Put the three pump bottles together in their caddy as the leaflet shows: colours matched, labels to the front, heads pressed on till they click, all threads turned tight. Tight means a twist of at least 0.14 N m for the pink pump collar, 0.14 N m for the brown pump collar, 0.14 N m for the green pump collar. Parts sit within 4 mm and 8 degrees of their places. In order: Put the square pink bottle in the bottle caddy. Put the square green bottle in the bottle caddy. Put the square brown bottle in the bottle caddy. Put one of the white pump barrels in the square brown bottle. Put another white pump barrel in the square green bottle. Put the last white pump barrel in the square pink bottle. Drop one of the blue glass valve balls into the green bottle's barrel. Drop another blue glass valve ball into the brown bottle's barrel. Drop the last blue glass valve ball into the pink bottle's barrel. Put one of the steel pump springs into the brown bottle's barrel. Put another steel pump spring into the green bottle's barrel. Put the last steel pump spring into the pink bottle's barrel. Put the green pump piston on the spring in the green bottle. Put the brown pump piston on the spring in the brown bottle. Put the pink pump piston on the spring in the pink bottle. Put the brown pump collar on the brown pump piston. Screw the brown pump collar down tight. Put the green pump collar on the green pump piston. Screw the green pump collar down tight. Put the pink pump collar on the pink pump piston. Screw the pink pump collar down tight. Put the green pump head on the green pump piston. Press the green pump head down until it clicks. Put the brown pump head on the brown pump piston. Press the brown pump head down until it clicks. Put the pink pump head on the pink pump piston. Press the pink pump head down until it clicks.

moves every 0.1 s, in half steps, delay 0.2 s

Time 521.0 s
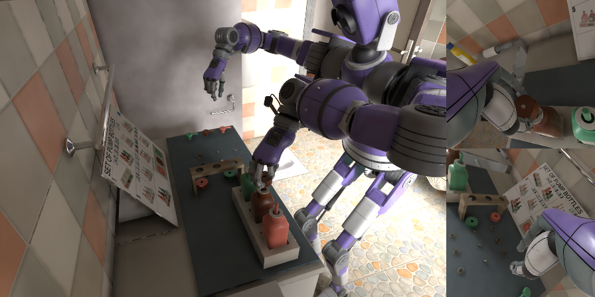C535 R491607494500600500445500416010t515529624i515565625m506543574r490540565e557576562 L524617384500600501566499575036t515480624i525429625m506430625r489456555e578559337

L500512500
L500512500
L500510500
L500510500
L500512500t504474493i497514497m500510497
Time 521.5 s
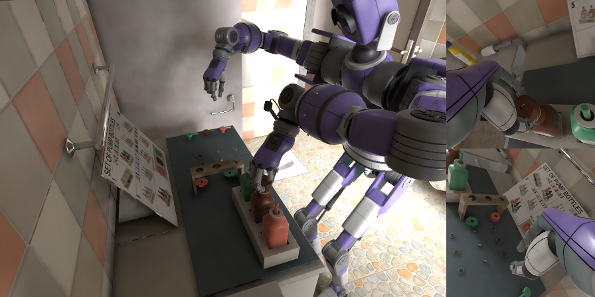C535 R491607494500600500445500416010t515529624i515565625m506543574r490540565e557576562 L524620384500600501566499575036t515480624i525429625m506430625r489456555e578561337

L500512500
L500510500
L500506500
L499504502
L499504502
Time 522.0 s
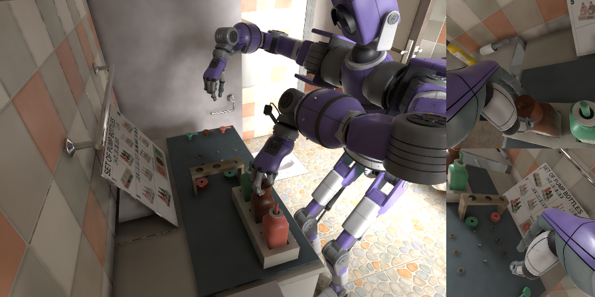C535 R491607494500600500445500416010t515529624i515565625m506543574r490540565e557576562 L524623384500600500566499575036t516480624i523428626m506430625r489456555e578563337

L499506502
L499510502
L500510500
L500506500t501475493i499516496
hold
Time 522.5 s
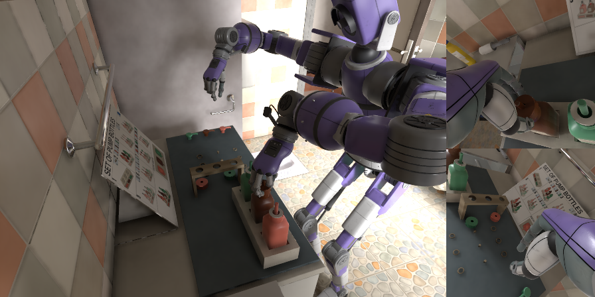C535 R491607494500600500445500416010t515529624i515565625m506543574r490540565e557576562 L524625384500600500566499575036t516480624i523428626m506430625r489456555e577564338

L500502500
Le500496500
hold
L500500500
hold
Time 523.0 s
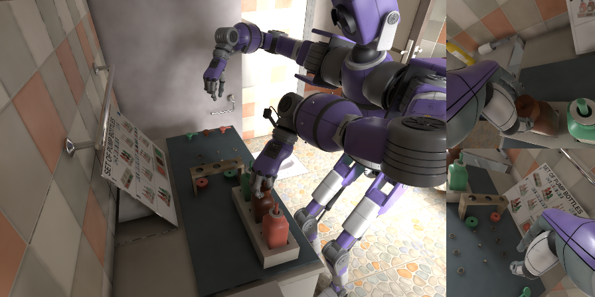C535 R491607494500600500445500416010t515529624i515565625m506543574r490540565e557576562 L524625384500600500566500575036t515480624i524428625m506430625r489456555e577564338

hold
hold
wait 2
L500502500501546498500
L498502499501594498500
L501502498502612501500e598512446
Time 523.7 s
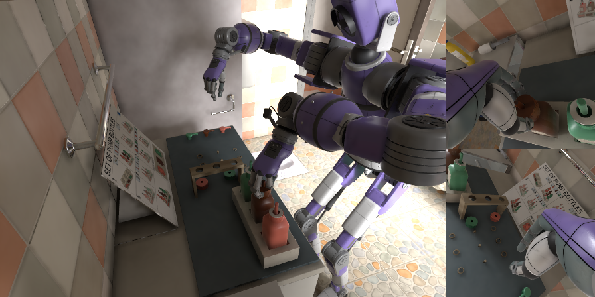C535 R491607494500600500445500416010t515529624i515565625m506543574r490540565e556576562 L524625384501600501569499572036t515480624i524429625m506430625r489456555e577564338

L500502500502614501500
L501502503500606500500e572498472
L502502501501594498500e548486484
L500502500503588499500
L500504500503584499500
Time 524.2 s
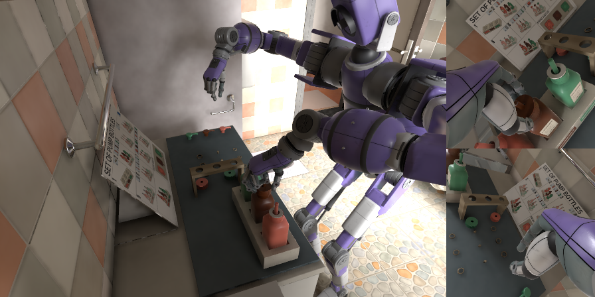C535 R491606493500600500445500416010t515529624i515565625m506543574r490540565e557576562 L523625384501600499600498492036t515480624i524428625m506430625r489456555e597565327

L500504500502582501500e492508502
L500502500500582500500
L500502500501588498500e464522509
L500502500501594498500
L502502501500602500500e434524526
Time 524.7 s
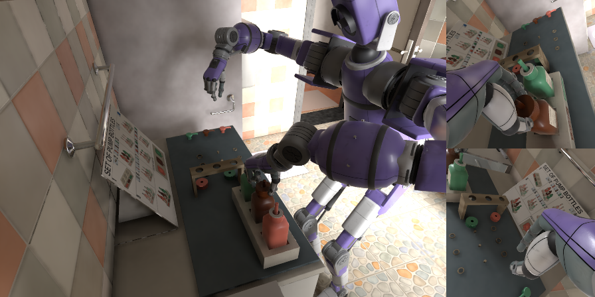C535 R491607494500600500445500416010t515529624i515565625m506543574r490540565e557576562 L523625385501600499559499419036t515480624i524428625m506430625r489456555e599566326

L502504501500612500500
L502504501499614497500e411512550
L502504501499614497500
L502502501498614499500e414500564
L500502500497604501500
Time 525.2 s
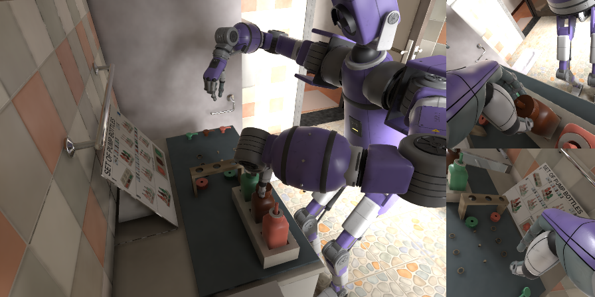C535 R491606494500600500445500416010t515529624i515565625m506543574r490540565e557576562 L524626385500600500467499406036t515480624i524429625m506430625r489456555e581571334

L500502500498564499500
L500502500498522499500
hold
hold
hold
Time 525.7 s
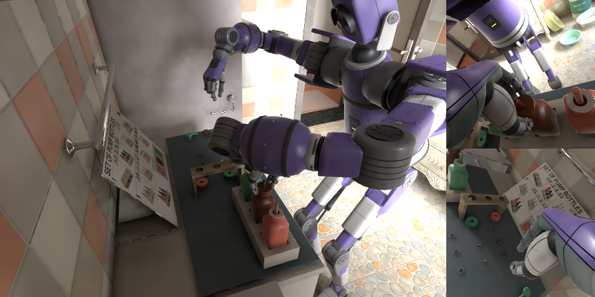C535 R491607494500600500445500416010t515529624i515565625m506543574r490540565e557576562 L524626385499600500420499441036t515480624i524429625m506430625r489456555e567572345

hold
Lt501486497i499508498m500506498
Lt500499500i500501500m500501500
Lt500501500i500499500m500499500
L501502498500492500500t500501500i500498500m500498500
L501502498500452500500t500501500i500498500m500498500e530500471
L501502498500408500500t500502500i500497500m500497500
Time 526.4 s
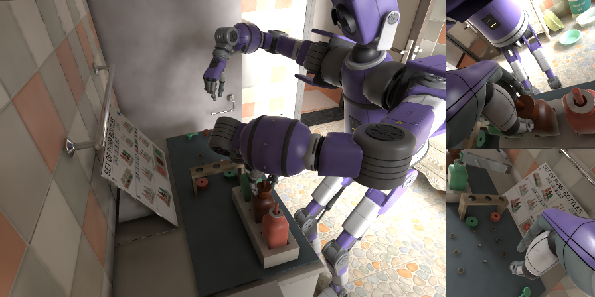C535 R491607494500600500445500416010t515529624i515565625m506543574r490540565e557576562 L524626385499600499420499440039t515482624i524428626m506429625r489456555e567572345

L501500498500386500500t501505500i500494500m500492500r500502503e580494438
L500498500500384500500t501504500m500493500r501503506
L500496500502380501500t500501500m500496500r501503507e594484446
L500498500502384501500r500501506
L500496500503398502500i499500500r500500504e569468473
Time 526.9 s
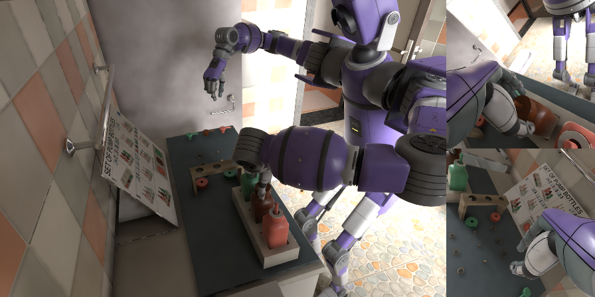C535 R491606493500600500445500416010t515529624i515565625m506543574r490540565e557576562 L524626385501600498485498401050t515487624i524421626m506421625r490459559e582571333

L500496500502412504500r500500503
L500498500501418503500
L502500501502424501500e523466497
L501498503502428501500e509458505
L500498500500428500500
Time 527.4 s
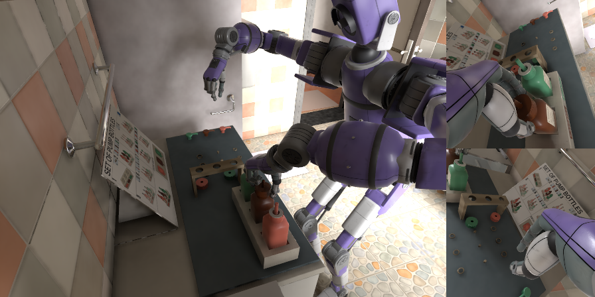C535 R491607494500600500445500416010t515529624i515565625m506543574r490540565e557576562 L524626384501600499569498428051t515486624i523421625m506420625r490460566e599563326

L500500500500424500500
L498498499499416502500
L497498501499408502500e451500518
L497500501499398502500e425492533
L497500501499388502500
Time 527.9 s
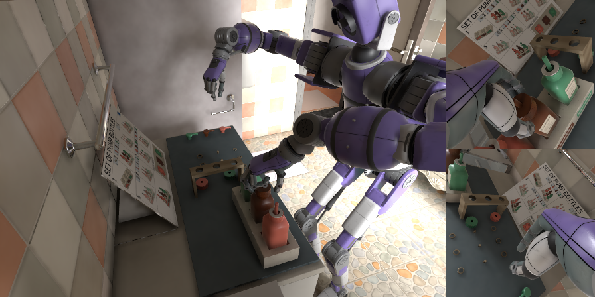C535 R491607494500600500445500416010t515529624i515565625m506543574r490540565e557576562 L524626385501600500599499490050t515486624i523421625m506420625r490460566e598558328

L498498499499382502500e397492563
L500500500498392499500
L502500501498434499500
hold
L503500499498496499500
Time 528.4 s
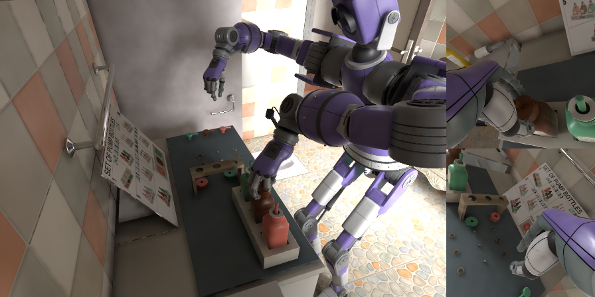C535 R491606494500600500445500416010t515529624i515565625m506543574r490540565e557576562 L523626384499600501564500577050t515486624i523421625m506420625r490460566e576557340

L500500500
hold
Lt500497500i500503500m500503500
Lt500495500i500505500m500505500
Lt500495500i500505500m500505500
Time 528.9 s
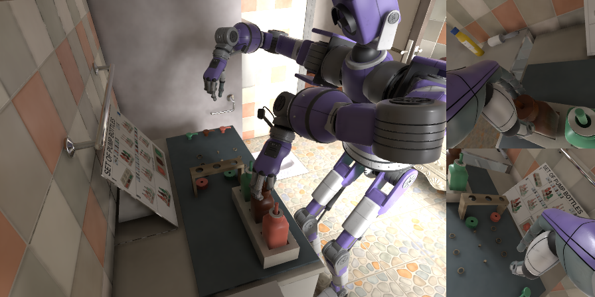C535 R491607494500600500445500416010t515529624i515565625m506543574r490540565e557576562 L524626385500600500555500583050t515486624i523421625m506420625r490460566e573557342

L500500500500502500500t500496500i500505500m500505500
Lt500496500i500505500m500505500
Lt500501500i501500500m500505500
Lt500499500i500501500m500501500
Lt501490499i499505499m500503499r500500499
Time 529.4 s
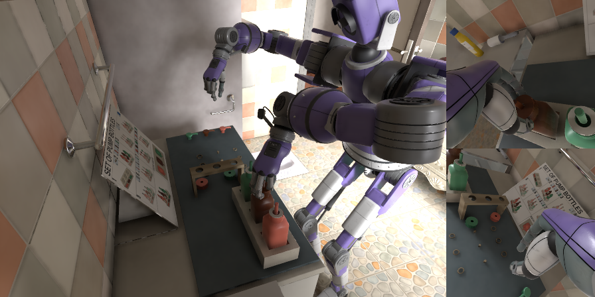C535 R491607494500600500445500416010t515529624i515565625m506543574r490540565e557576562 L524626385500600500556500583039t515481624i523427626m506427625r490460566e573557342

L500502500501512498500t501482497i499509498m500506498r500500497e507494495
L500502500501552498500t501485497i499507498
L500500500500592500500t501485497i499509499m500507498r500500497e576498445
L503502499500614500500t501484497m500508498r500500497
L503502499500616500500t500482496i499511498m499509497e602506444
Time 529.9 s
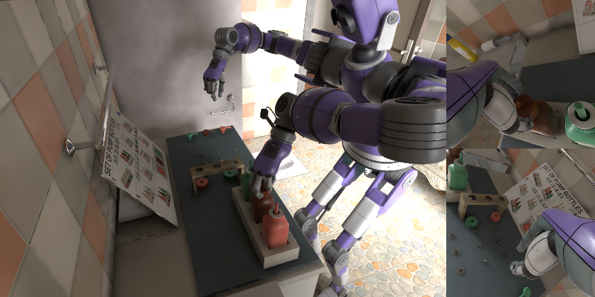C535 R491607494500600500445500416010t515529624i515565625m506543574r490540565e557576562 L523626385501600500568500573037t515480624i524428625m506428625r490460563e576557340

L503502499502606501500t501480495i499512497m499510497r500500497
L502502501502594501500e562496476
L503502499503586499500r500499497
L501502498501580498500
L498502499502574501500
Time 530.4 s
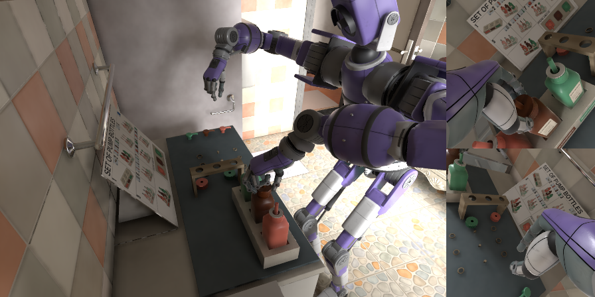C535 R491607494500600500445500416010t515529624i515565625m506543574r490540565e557576562 L524626385500600499600500493036t515479624i524428626m506429625r490460560e598557328

L498502499502570501500t500480495r500499499e497534494
L500500500500574500500e488568493
L500500500501580498500e476576498
L501502498501586498500r500499499
L500502500500600500500
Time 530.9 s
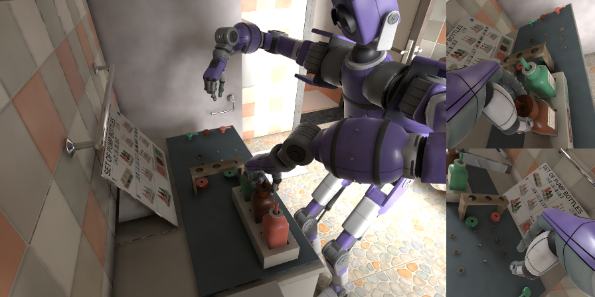C535 R491607494500600500445500416010t515529624i515565625m506543574r490540565e557576562 L524626385500600499566500425036t515479624i524428625m506429625r490458557e599563326

L500502500500610500500
L500502500500618500500
L500502500498618499500e406504559
L499502502497618501500e412486564
L497502501497608501500
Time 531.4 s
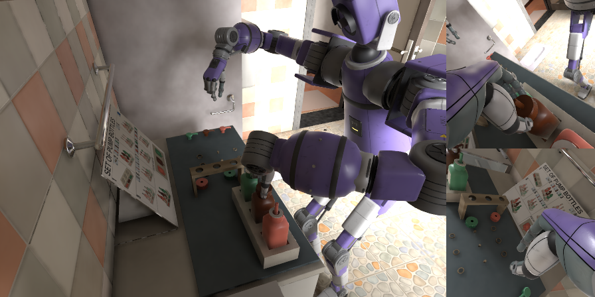C535 R491607494500600500445500416010t515529624i515565625m506543574r490540565e557576562 L524626384500600501479501402036t515479624i524428625m506429625r490457556e582574333

L498500499498564499500
L501500498498524499500
L501500498
L500500500497500501500
hold
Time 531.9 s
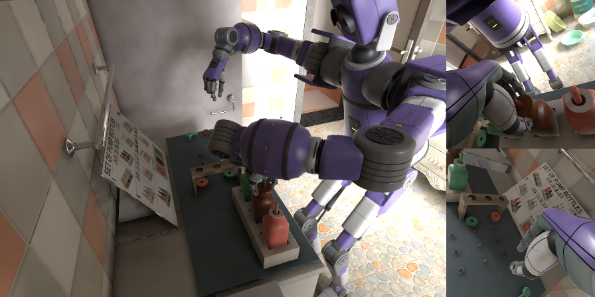C535 R491607494500600500445500416010t515529624i515565625m506543574r490540565e557576562 L524626385500600501420501440036t514479624i524428625m506429625r490457556e568573345

Lt501489498i499506499m500506499
Lt500499500i500501500m500501500
Lt500501500i500499500m500499500
Lt500501500i500498500m500498500
L501502498500478500500t500501500i500498500m500498500e511494488
L501502498500432500500t500502500i500497500m500497500
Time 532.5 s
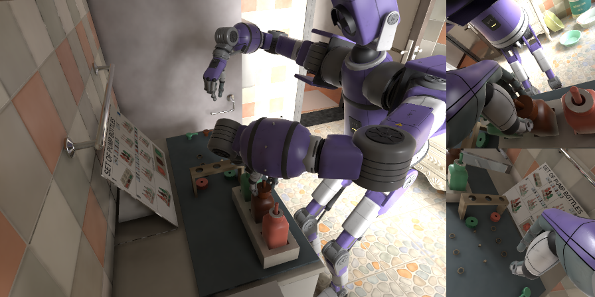C535 R491607494500600500445500416010t515529624i515565625m506543574r490540565e557576562 L524626385500600500420500441039t514481624i524427626m506428626r490457556e568573345

L501500498500396500500t501505500i500495500m500494500r500501503e568498442
L501500498500386500500t501504500r500501505
L500500500500384500500t501502500r500501505e594490441
L500500500502382501500m501499500r500501506
L500498500502386501500r500501505e585478461
